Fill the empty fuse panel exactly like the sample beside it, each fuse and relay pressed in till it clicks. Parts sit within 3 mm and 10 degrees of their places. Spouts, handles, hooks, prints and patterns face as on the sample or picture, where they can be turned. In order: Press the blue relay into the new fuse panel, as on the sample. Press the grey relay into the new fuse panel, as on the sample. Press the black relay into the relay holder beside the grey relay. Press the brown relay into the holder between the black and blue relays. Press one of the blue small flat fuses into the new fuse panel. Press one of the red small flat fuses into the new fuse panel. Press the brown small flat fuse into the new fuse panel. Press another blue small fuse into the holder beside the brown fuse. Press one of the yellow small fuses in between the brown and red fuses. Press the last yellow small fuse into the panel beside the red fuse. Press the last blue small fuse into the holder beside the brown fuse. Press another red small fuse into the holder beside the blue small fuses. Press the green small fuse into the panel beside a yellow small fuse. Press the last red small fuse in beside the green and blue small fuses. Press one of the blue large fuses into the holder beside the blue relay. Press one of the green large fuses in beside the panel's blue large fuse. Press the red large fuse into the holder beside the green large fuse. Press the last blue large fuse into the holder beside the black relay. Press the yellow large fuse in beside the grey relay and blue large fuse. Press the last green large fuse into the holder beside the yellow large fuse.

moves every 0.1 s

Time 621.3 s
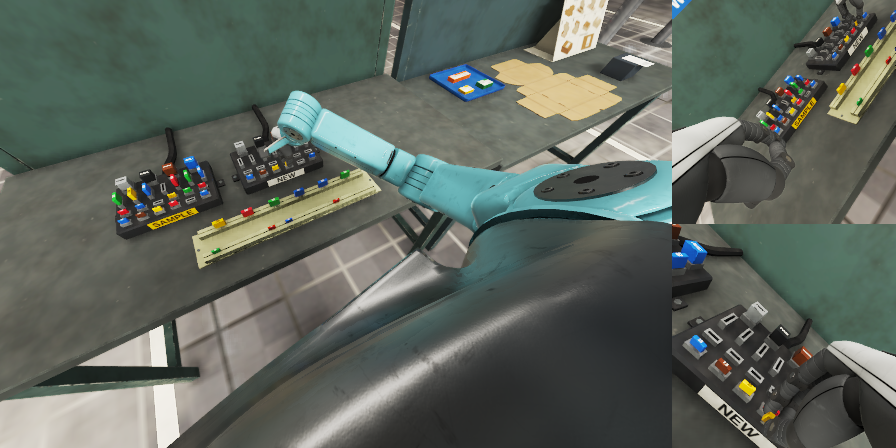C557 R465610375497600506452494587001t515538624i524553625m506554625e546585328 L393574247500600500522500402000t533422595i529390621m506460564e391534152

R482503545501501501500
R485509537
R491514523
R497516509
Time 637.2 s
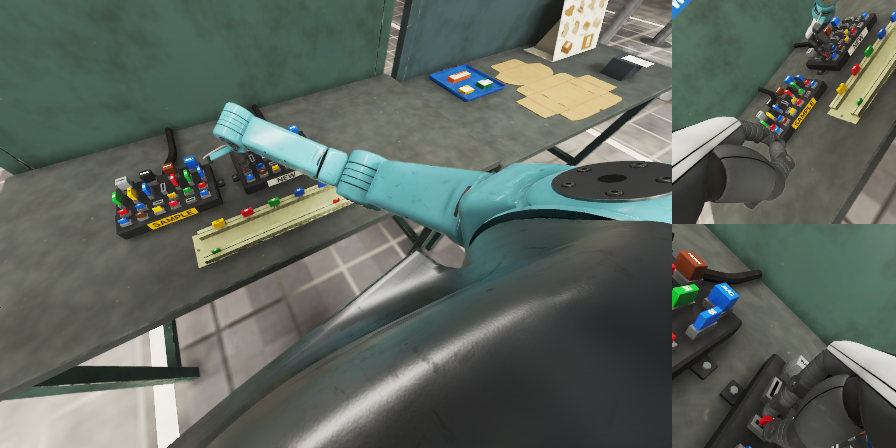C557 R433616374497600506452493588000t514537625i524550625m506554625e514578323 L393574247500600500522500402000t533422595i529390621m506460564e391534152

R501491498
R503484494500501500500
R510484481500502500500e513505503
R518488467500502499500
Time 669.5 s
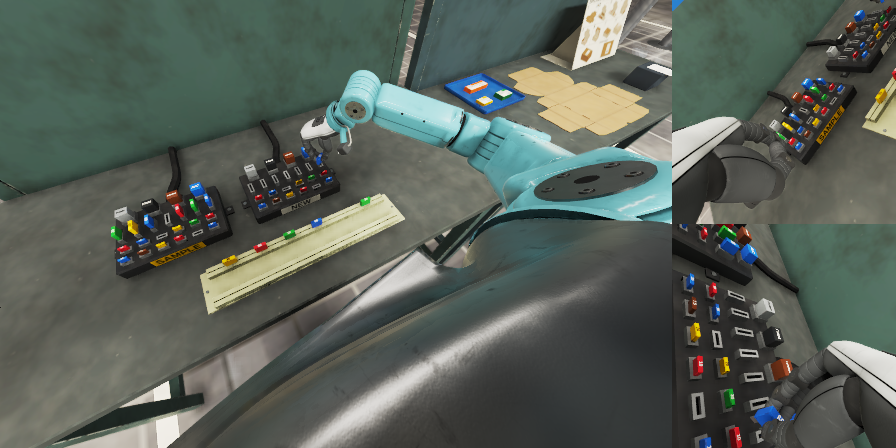C557 R488607373504598517407498536004t516536624i524555626m507554625e576568332 L393574247500600500522500402000t533422595i529390621m506460564e391534152

R500502508500481501500
R499502507501481501500
R499502507501482500500
R499502507500482500500
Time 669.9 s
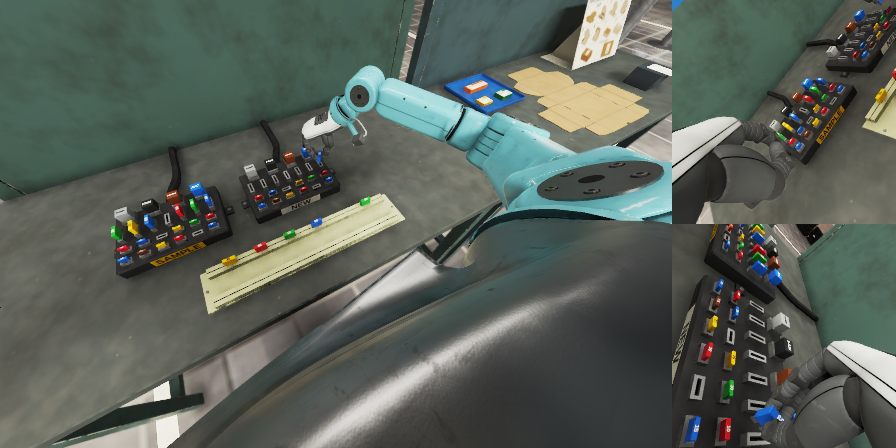C557 R488608377498598518400497509004t516536624i524555626m507554625e575567333 L393574247500600500522500402000t533422595i529390621m506460564e391534152

R499502508500481500500
R500503508500481500500
R500503507500481500500
R500503507500482500500
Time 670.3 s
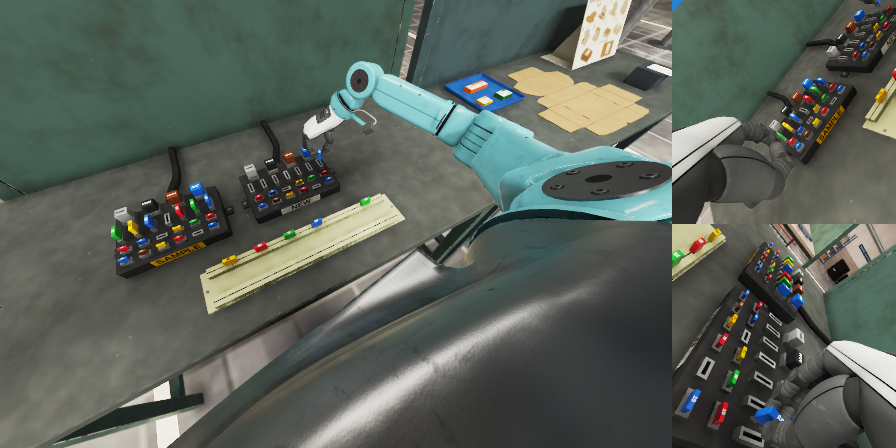C557 R487609380493598516402496481004t516536624i524555626m507554625e569567335 L393574247500600500522500402000t533422595i529390621m506460564e391534152

R499503507500482500500
R499504507500481500500
R499505506501482500500i499493497m498489495
R499507503501487500500
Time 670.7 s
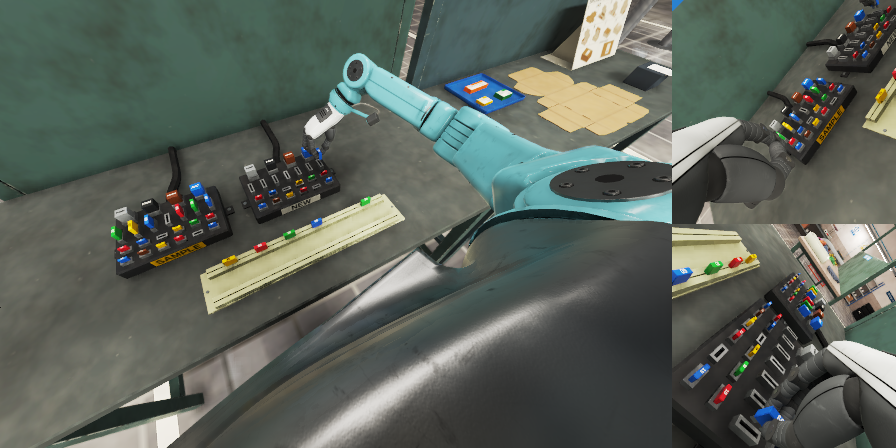C557 R487611382489598514410496456004t516536624i524555625m507554625e561567337 L393574247500600500522500402000t533422595i529390621m506460564e391534152

R500508501500492500500
R501506500
R500502500500499500500
hold
hold
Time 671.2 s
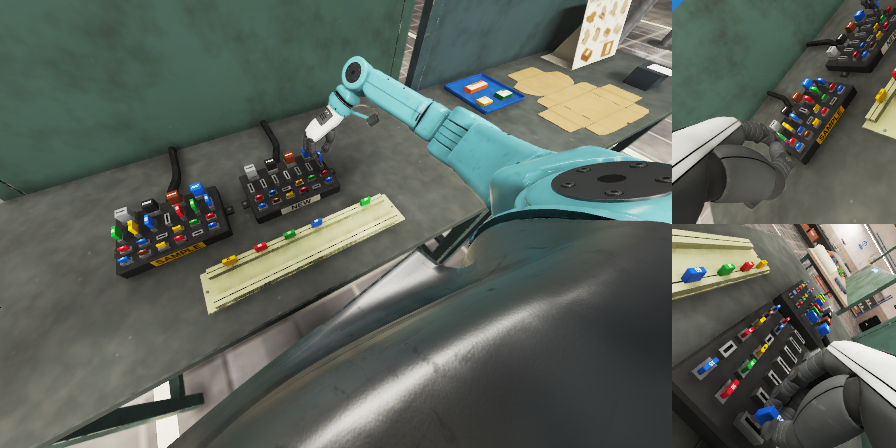C557 R487613382488598513413496452004t516536624i524555625m507554625e558567338 L393574247500600500522500402000t533422595i529390621m506460564e391534152

R500500500502499500500
R501501500504498500500
R501502500
R500504500
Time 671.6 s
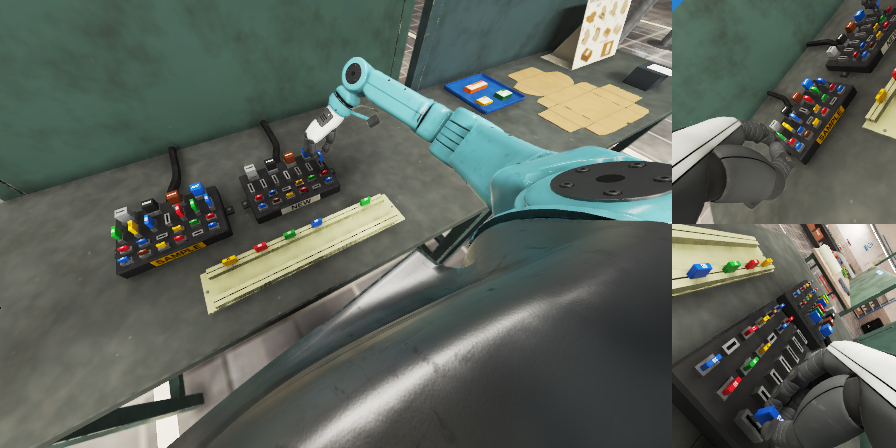C557 R487613383488598516414497450004t516536624i524555625m507554625e559568337 L393574247500600500522500402000t533422595i529390621m506460564e391534152

R500506500501500501500
R500506499
R501504499500500500500
hold
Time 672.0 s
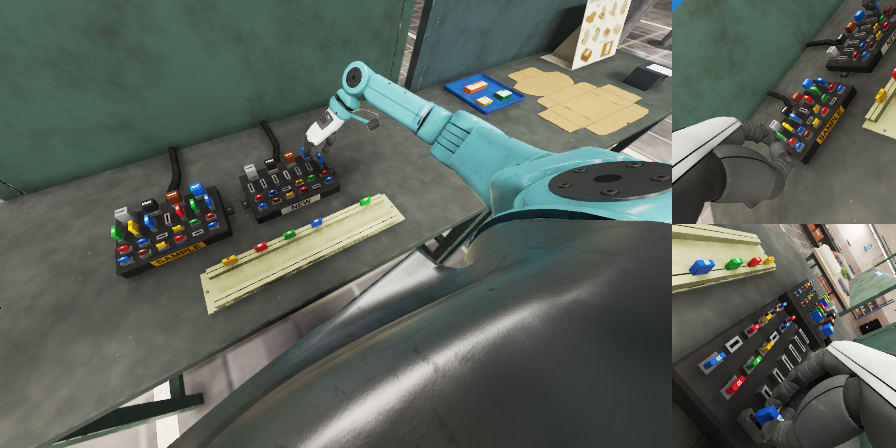C557 R487614382487598517414497450004t516536624i524555625m507554625e559568337 L393574247500600500522500402000t533422595i529390621m506460564e391534152

hold
hold
R501508500t502521492i498492497m499489493
R501512500t504530486i497487494m498484490
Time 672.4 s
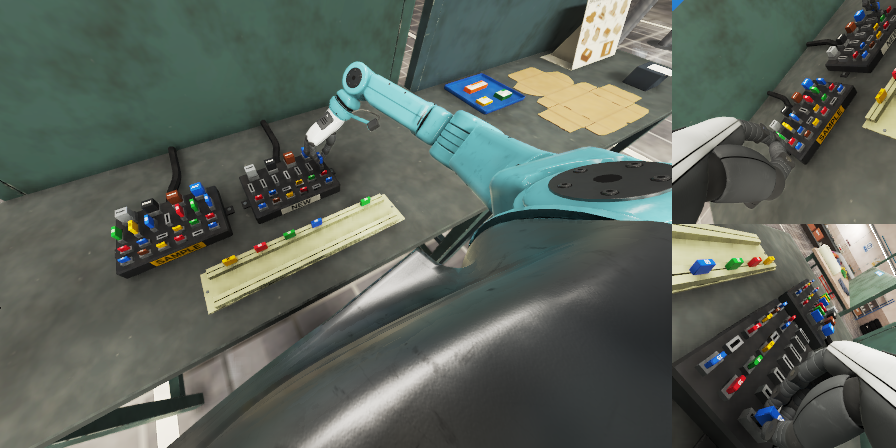C557 R487615383487598517414497450004t516536624i524555625m507554625e559569337 L393574247500600500522500402000t533422595i529390621m506460564e391534152

R501515499t504531485
R502517499m497483490
R502515499
R502513499t504531485i496485493m497485492
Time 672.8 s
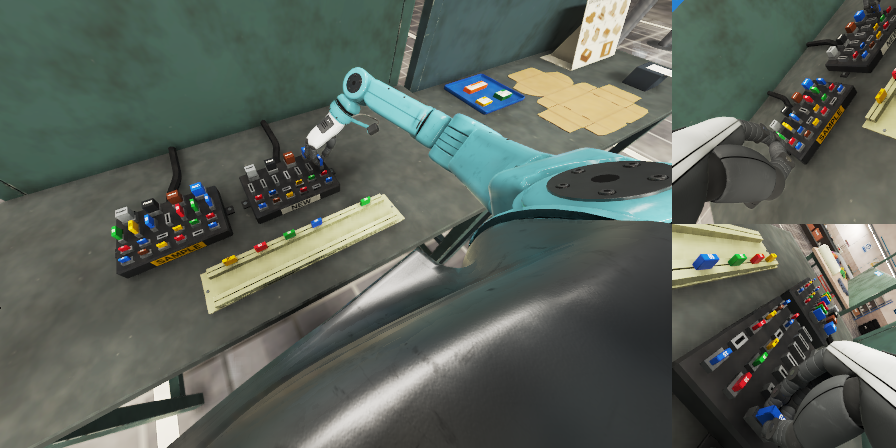C557 R487617383486597518413496450003t516537624i525555625m508554624e559570337 L393574247500600500522500402000t533422595i529390621m506460564e391534152

hold
hold
R503508498t502524490i496489496m496488494
R503504498t501508498i498496499m498496499
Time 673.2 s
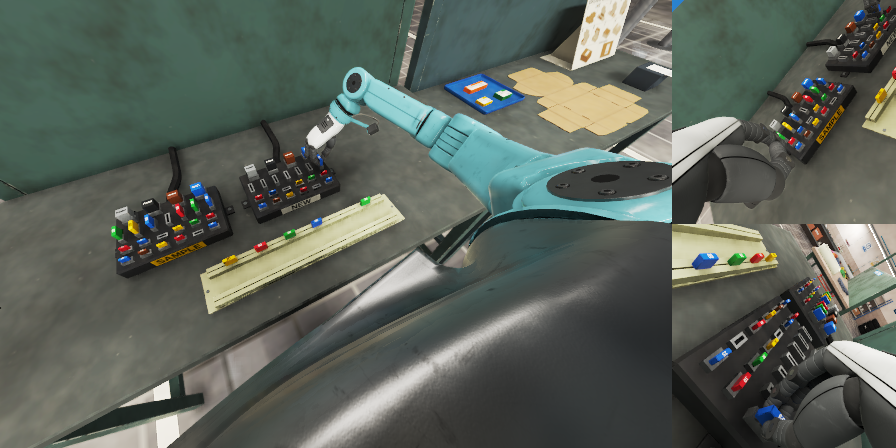C557 R487617383486597518413497450003t516536624i525555625m509554625e559570337 L393574247500600500522500402000t533422595i529390621m506460564e391534152

R502502499t500499500i500501500m501500500
R502500499t501499500m501501500
R502493499t500498499i501501499m501501499e503494502
R503485499499501499500t500498500i500502500m500502499
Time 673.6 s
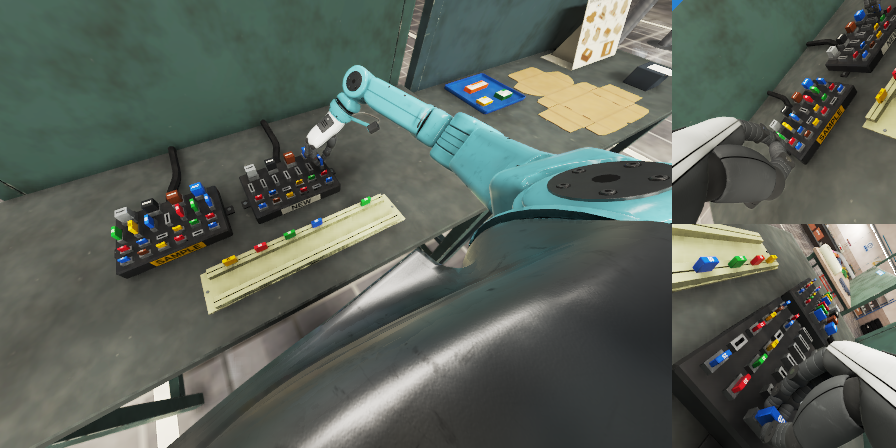C557 R487616382487598517414497450008t516534624i525557625m509556625e560569337 L393574247500600500522500402000t533422595i529390621m506460564e391534152

R506483496499507499500t500495500i500505500m501506499
R509487492499514499500i500506500m499508500
R512493489498517500500t500498500i499505500m498506500
R513497488497518500500i499502500
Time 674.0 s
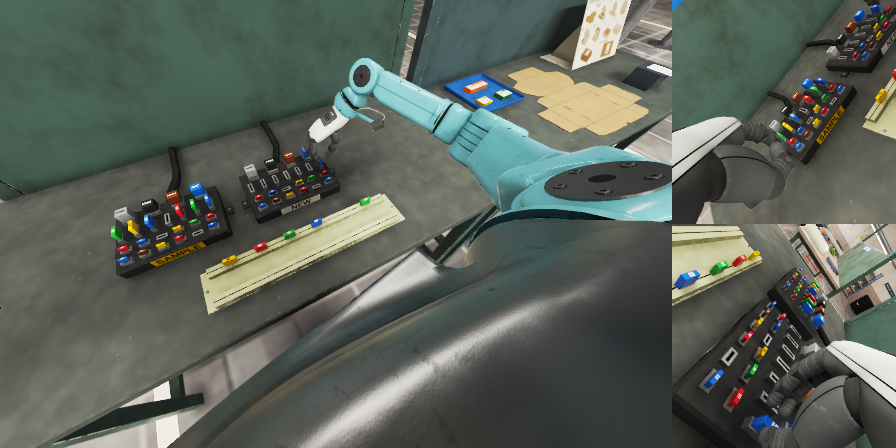C557 R491610379491598517406498465019t515530624i525563625m509564625e569567335 L393574247500600500522500402000t533422595i529390621m506460564e391534152

R513500487497518499500m498500500
R513500486498518500500
R514501487498518500500t500500501m499499501
R514501487497518500500
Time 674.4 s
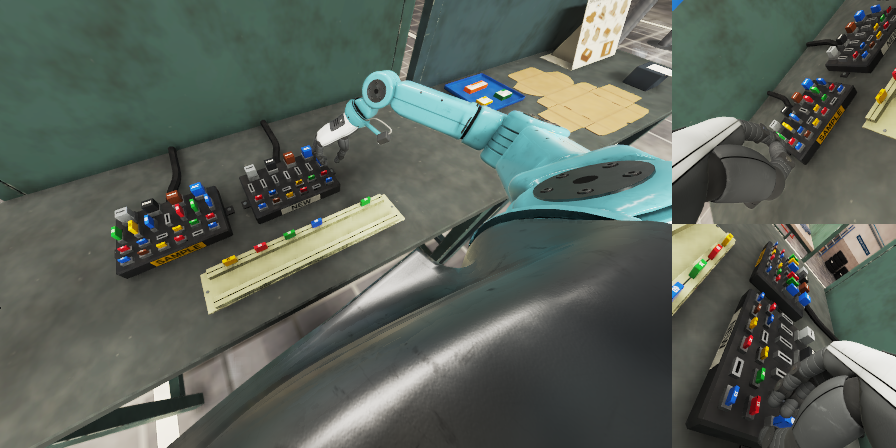C557 R497610373496599516400498492019t515530624i524563625m507564625e582564331 L393574247500600500522500402000t533422595i529390621m506460564e391534152

R514502487497518500500
R514503487497518500500
R514503487497518501500
R514503487497518501500
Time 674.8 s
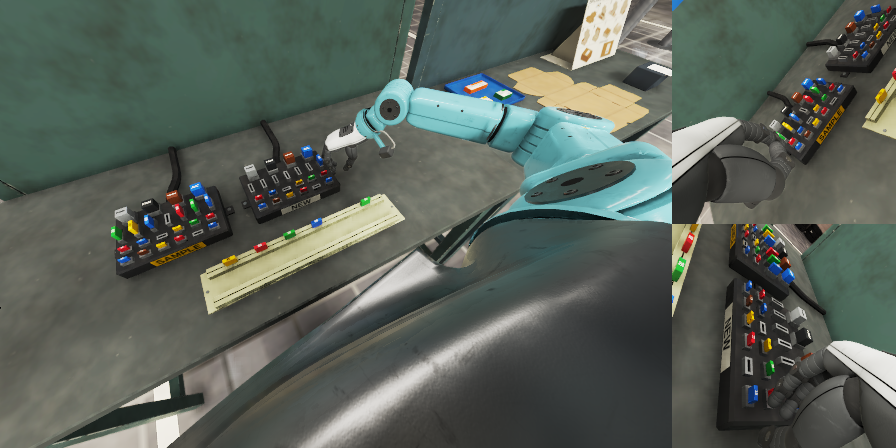C557 R503611368500599512402497519018t515530625i524563625m507563626e591559327 L393574247500600500522500402000t533422595i529390621m506460564e391534152

R514503487497518501500
R514503487497518501500
R514503487498518501500
R514504487498518501500
